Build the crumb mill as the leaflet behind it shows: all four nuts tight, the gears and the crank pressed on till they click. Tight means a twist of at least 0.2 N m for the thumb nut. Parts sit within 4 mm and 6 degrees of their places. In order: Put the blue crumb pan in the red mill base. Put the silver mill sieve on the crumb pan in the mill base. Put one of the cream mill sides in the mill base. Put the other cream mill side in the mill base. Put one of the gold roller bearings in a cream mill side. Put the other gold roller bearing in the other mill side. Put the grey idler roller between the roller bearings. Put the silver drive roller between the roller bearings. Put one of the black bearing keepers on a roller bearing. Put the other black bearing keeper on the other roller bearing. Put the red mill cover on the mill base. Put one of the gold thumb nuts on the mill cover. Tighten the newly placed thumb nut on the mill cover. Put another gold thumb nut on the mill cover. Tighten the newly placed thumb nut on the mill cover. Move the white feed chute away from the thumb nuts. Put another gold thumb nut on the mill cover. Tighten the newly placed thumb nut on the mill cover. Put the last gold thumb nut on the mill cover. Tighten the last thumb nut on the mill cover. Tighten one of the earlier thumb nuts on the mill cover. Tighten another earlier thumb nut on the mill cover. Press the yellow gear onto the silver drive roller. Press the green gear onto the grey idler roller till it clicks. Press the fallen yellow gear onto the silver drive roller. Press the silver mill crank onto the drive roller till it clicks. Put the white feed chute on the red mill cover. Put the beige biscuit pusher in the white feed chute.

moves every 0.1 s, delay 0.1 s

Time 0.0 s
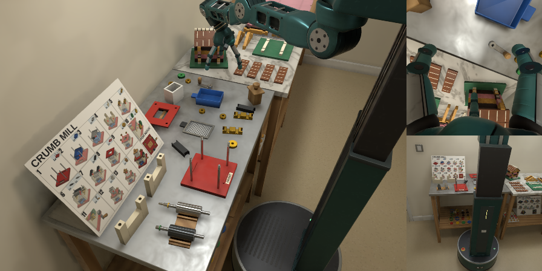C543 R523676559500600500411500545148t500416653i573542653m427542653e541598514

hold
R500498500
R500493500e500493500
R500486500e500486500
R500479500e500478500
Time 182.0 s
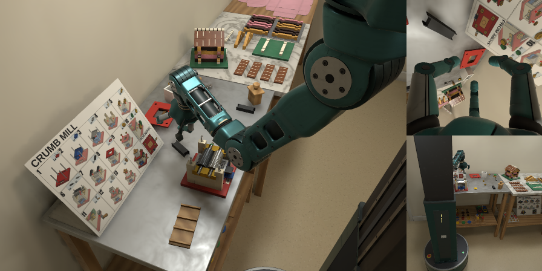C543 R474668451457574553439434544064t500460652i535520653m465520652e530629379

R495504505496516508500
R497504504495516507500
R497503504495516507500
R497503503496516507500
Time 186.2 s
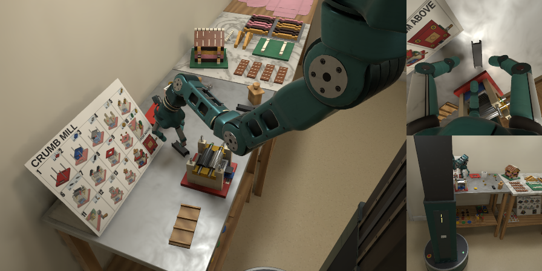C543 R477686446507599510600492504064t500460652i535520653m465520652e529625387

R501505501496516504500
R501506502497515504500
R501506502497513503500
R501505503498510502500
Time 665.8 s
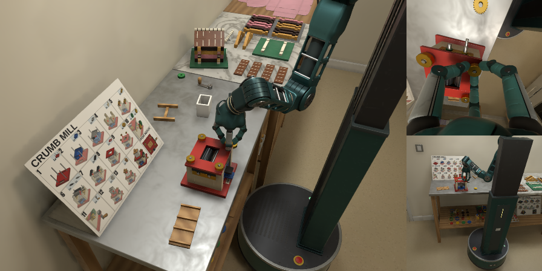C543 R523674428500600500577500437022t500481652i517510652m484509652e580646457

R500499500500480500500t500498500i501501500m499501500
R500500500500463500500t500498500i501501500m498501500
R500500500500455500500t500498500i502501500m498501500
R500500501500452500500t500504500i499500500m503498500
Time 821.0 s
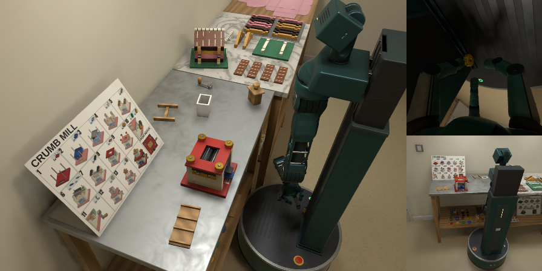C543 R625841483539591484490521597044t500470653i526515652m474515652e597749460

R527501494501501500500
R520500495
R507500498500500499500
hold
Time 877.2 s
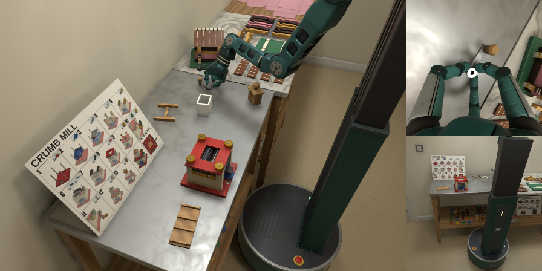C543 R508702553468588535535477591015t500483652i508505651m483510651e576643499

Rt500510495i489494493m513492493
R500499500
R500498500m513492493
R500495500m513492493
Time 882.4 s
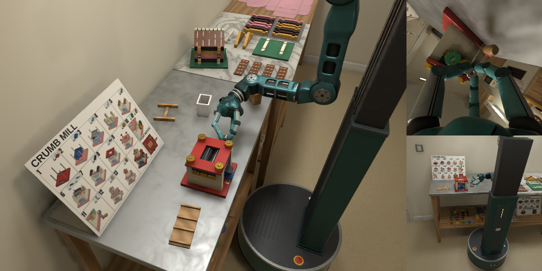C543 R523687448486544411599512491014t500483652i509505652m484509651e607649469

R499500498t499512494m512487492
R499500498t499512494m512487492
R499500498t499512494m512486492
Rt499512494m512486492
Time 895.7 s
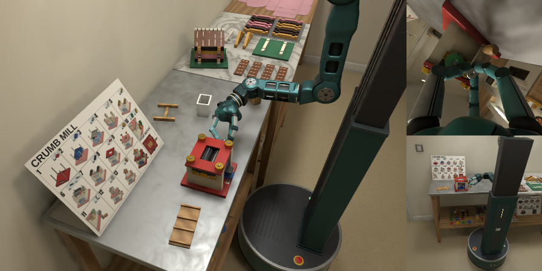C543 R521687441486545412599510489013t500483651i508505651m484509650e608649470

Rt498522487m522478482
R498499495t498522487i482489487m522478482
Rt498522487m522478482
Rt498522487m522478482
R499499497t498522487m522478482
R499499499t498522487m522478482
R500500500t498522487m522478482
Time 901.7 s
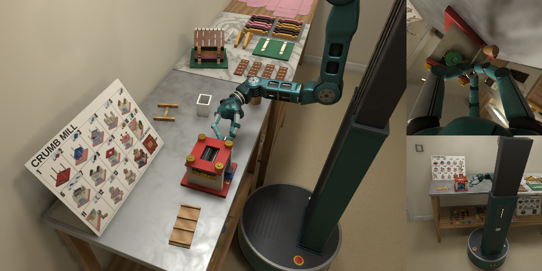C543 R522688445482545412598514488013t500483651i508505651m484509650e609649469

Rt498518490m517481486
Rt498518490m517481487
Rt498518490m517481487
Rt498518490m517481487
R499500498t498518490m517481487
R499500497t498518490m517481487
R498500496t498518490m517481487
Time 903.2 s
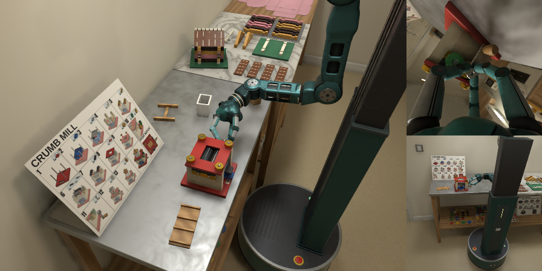C543 R521688441483545412598514488014t500483651i508505651m484509650e610649470

R498500494t498523487i484490490m523478482
Rt498524486i482489487m523478482
Rt498522487m523478482
Rt498522487m523478482
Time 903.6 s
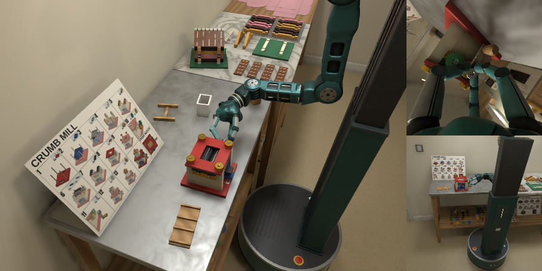C543 R521688441482545412598515488013t500484651i508505651m484509650e610649470

Rt498522487m522478482
Rt498522487m522478482
Rt498522487m522478482
Rt498522487i483490488m522478483
R499500497t498522487m522478483
R500500499t498522487m522478483
R500500500t498522487m522478482
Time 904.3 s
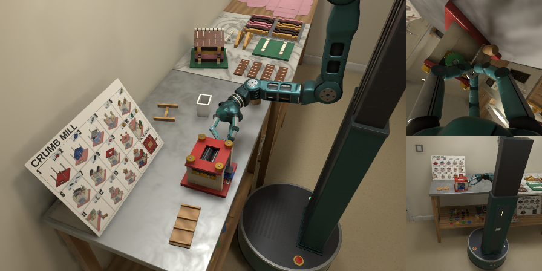C543 R521688441482545412598514488013t500483651i508504651m484509650e610649470

R501499502t498522487m522478482
R502499504t498522487m522478482
R502500505t498520489i486492491m519479485
R502500505t499516492i491494495m514482490
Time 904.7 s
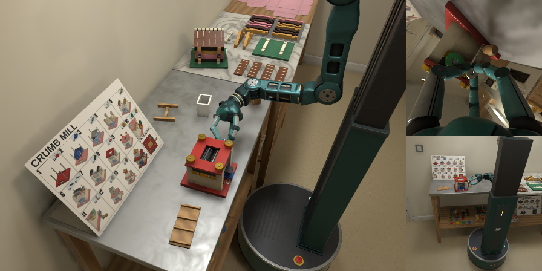C543 R521688442483545412598515488013t500483651i508504651m484509650e610649469

R502500505t498517491i489493494m517481488
Rt498522488i486492491m521479484
Rt498524486i483490488m524477480
Rt498519490i491494494m518480487
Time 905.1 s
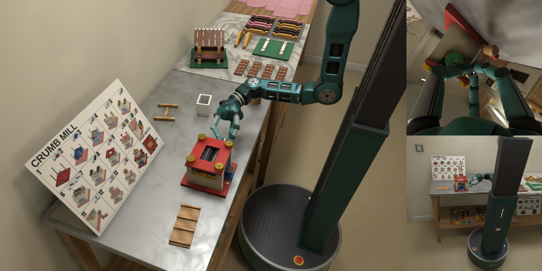C543 R522688444482545412598515488013t500483651i507504651m484509651e609649469

R500500500t498518491m517480487
Rt498518490m518480487
Rt498518490m518480487
Rt498518490m518480487
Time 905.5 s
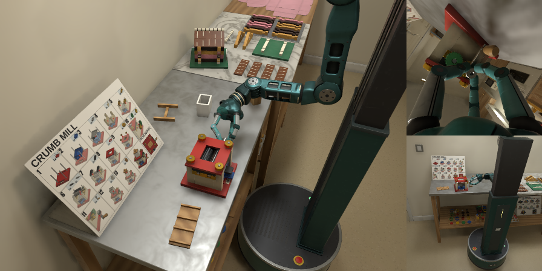C543 R522688444482545412598514488013t500483651i508504651m484509651e609649469

R500500501t498518490m518480487
R500500501t498518490m518480486
R500500501t498518490m518480486
Rt498518490m518480486
Rt498518490m518480486
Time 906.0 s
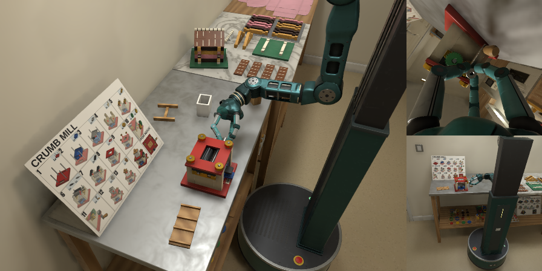C543 R522688444482545412598514488013t500483651i508504651m484509651e609649469

Rt498518490m518480486
Rt498518490m518480486
R500500499t498518490m518480486
R499500497t498518490m518480486
R498500496t498518490m518480486
R498500496t498518490m518480486
R499500496t498518490m518480486
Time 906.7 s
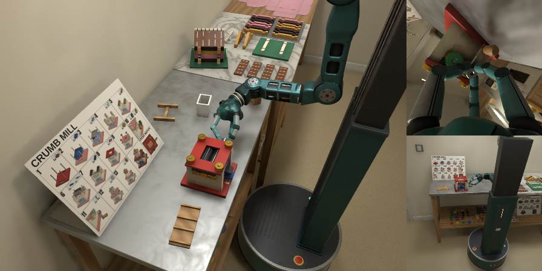C543 R521688443482545412598514488013t500483651i508505652m484509651e609649469

R499500495t498518490m518480487
R499500495t498518490m518480487
R498500496t498518490m518480487
R498500495t498519489i489494493m519480485
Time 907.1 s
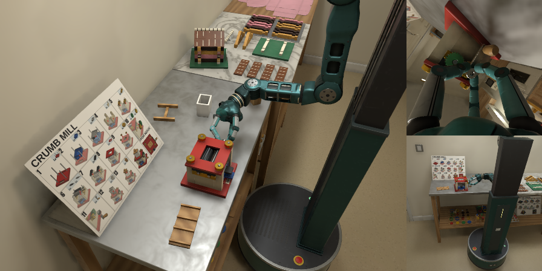C543 R521688441482545412598514488013t500483651i508505652m484509651e610649470

R498500494t498521488i486492491m522478483
Rt498522487i483490488m522478482
Rt498522487i482489487m522478482
Rt498522487m522478482
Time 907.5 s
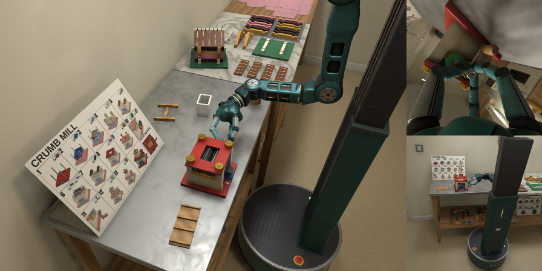C543 R521688441482545412598515488013t500484651i508505651m484509650e610649470

Rt498522487m522478482
Rt498522488m522478483
Rt498522488m522478483
Rt498522487m522478483
R499500497t498522487m522478483
R500500499t498522487m522478483
R500499500t498522487i483490488m522478483
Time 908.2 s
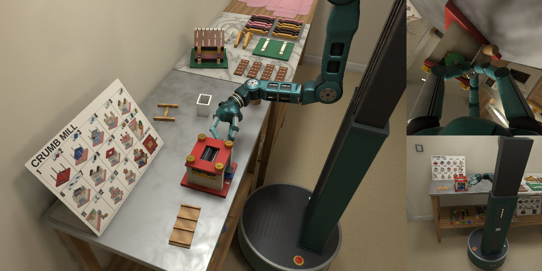C543 R521688441482545412598514488013t500484651i508504651m484509650e610649470

R501499502t498522487m522478482
R502500504t498522487m522478482
R502500505t498520489i486492491m519479485
R502500505t498516492i491495494m514482490
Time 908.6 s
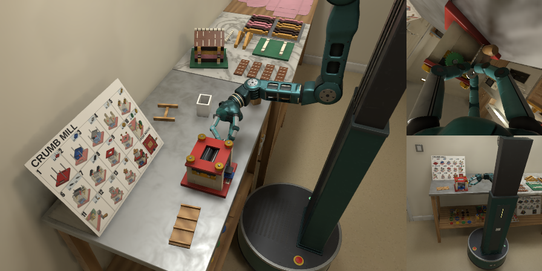C543 R521688442483545412598515488013t500483651i508504651m484509650e610649469

R502500505t498517491i489494493m518480487
Rt498522488i486492491m522478483
R501499504t498524486i483490489m524477481
Rt498519490i490495494m518480486
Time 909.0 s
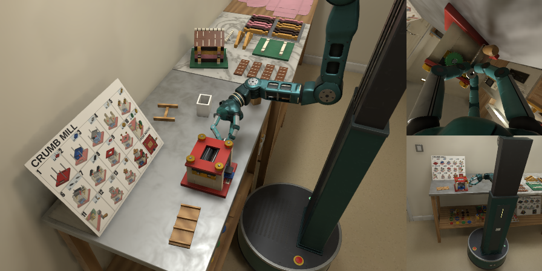C543 R522688443482545412598515488013t500483651i507504651m484509651e609649469

R500500500t498518491m517480487
Rt498518490i491495495m517480487
Rt498518490m518480487
Rt498518490m517480487
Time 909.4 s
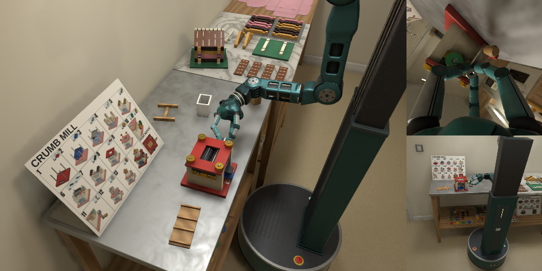C543 R522688444482545412598514488013t500483651i508504651m484509651e609649469

R500500501t498518490i491495494m517480487
R500500501t498518490m518480487
R500500501t498518490m518480487
Rt498518490m518480486
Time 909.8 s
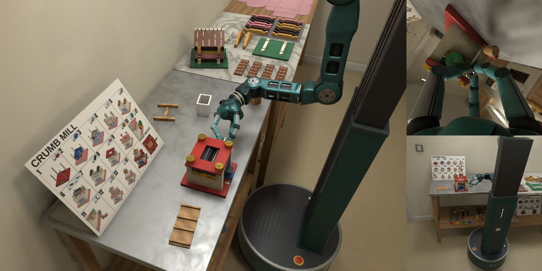C543 R522688444482545412598514488013t500483651i508504651m484509651e609649469

Rt498518490m518480486
Rt498518490m518480486
R500500500t498518490m518480486
R500500498t498518490m518480486
R499500497t498518490m518480486
R498500496t498518490m518480486
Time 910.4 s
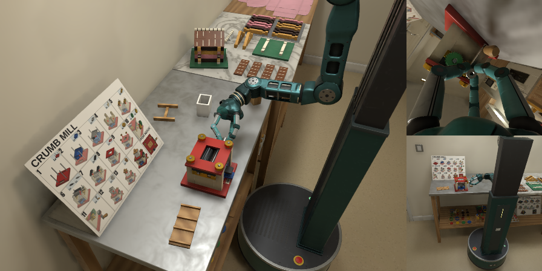C543 R522688443482545412598514488013t500483651i508504651m484509651e609649469

R498500496t498518490m518480486
R499500496t498518490m518480486
R499500496t499518490m518480486
R499500495t499518490m518480486
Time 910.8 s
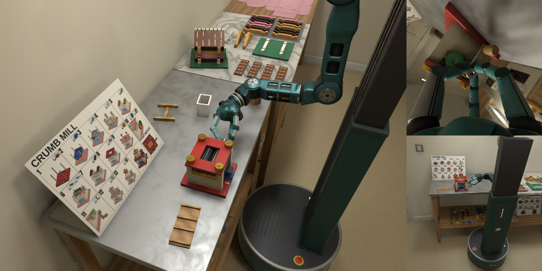C543 R521688442482545412598514488013t500483651i508505651m484509651e610649470

R498500495t499518490m518480486
R498500495t499518490m518480486
R498500495t498520489i487493492m520479485
R498500495t498521488i485491490m521479484
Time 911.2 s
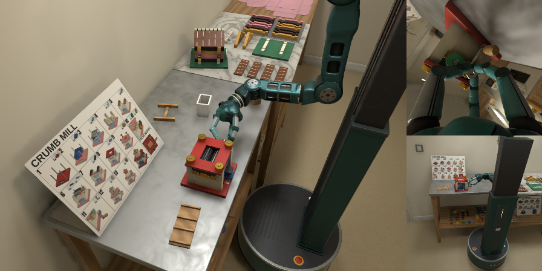C543 R521688441482545412598515488013t500483651i508505651m484509650e610649470

Rt498522487i482490488m523478483
Rt498522487m522478482
Rt498522487m522478482
Rt498522487m522478482
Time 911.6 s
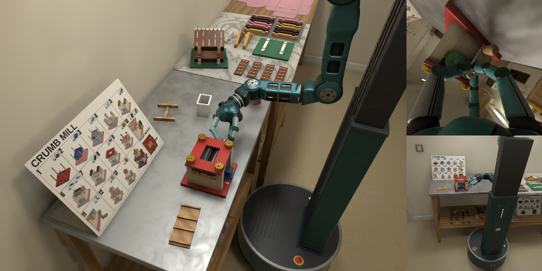C543 R521688441482545412598514488013t500484651i508504651m484509650e610649470

Rt498522487m522478482
Rt498522487m522478483
R499499497t498522487m522478483
R500499499t498522487m522478483
R500500500t498522487m522478482
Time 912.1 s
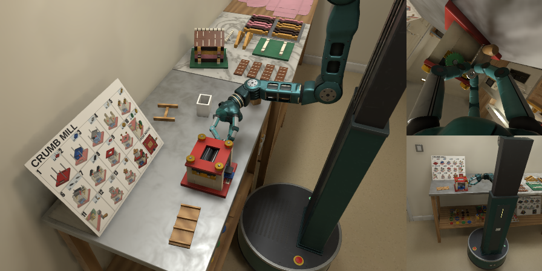C543 R521688441482545412598514488013t500484651i508504651m484509650e610649470

R501500502t498522487i483491488m522478482
R502500504t498522487m522478482
R502500505t498517491i490495494m516481488
R502499505t499516492i491495495m514482490
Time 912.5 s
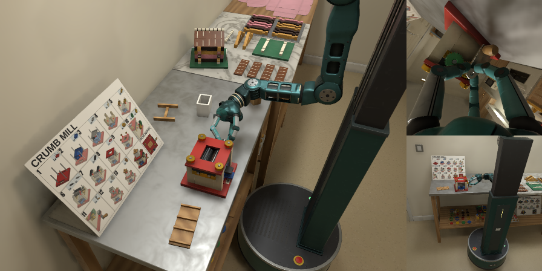C543 R521688442483545412598515488013t500483651i508504651m484509650e610649469

R502499505t499519489i489494493m518480486
R502500505t498522487i486492490m522478483
Rt498520488i488493492m520479484
Rt499518491i491495495m518480487
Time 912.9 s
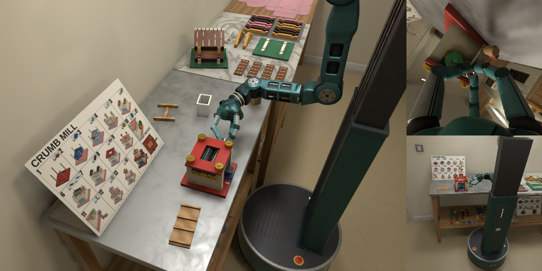C543 R522688444482545412598515488013t500483651i507504651m484509651e609649469

Rt498518491i491496495m518480487
Rt498518491m518480487
Rt498518490m518480486
Rt498518490m518480486
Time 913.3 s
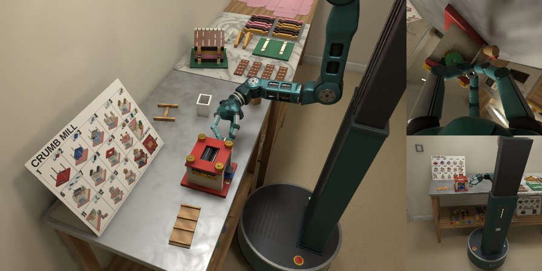C543 R522688444482545412598514488013t500483651i508504651m484509651e609649469

R501500503t498518490m518480487
R501500505t499518490m518480486
R502500505t499518490m518480486
R502500505t499518490m518480486
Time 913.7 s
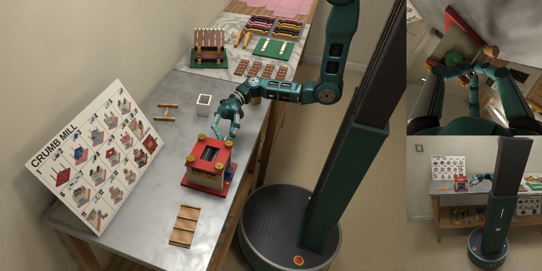C543 R523688446482545412598514488013t500483651i508504651m484509651e609649469

Rt499518490m518480486
Rt499518490m518480486
Rt499518490m518480486
Rt499518490m518480486
Rt499518490m518480486
Rt499518490m518480486
Rt499518490m518480486
Rt499518490m518480486
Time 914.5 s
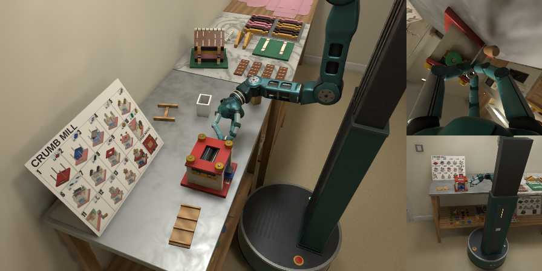C543 R523688446482545412598514488013t500483651i508504651m484509651e609649469

R500500501t499518490m518480486
R501500501501501500500t499518490m518480486
R501499502502502500500t499518490m518480486
R501499502503502500500t499518490m518480486
Rt499518490m518480486
